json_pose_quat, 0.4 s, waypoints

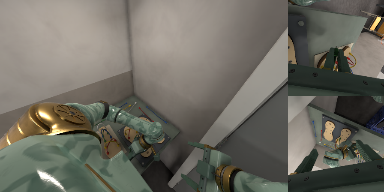R 310 37 241, 17 63 -76, -83 -32 -45, 100. L 178 246 75, -66 22 -72, -73 5 68, 11. Base. Head 46 39. Camera 106 61 642, 54 56 -63, 72 -70 0
{"right": {"position": [0.310, 0.037, 0.241], "rotation": [0.334, -0.807, 0.478, 0.091], "gripper": 0.100}, "left": {"position": [0.178, 0.246, 0.075], "rotation": [0.190, 0.611, -0.698, -0.322], "gripper": 0.011}, "base": [0.000, 0.000, 0.000], "head": [0.799, 0.682]}

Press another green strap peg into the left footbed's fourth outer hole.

{"right": {"position": [0.310, 0.037, 0.240]}, "left": {"position": [0.223, 0.246, 0.082], "rotation": [0.077, 0.788, -0.520, -0.321], "gripper": 0.000}}
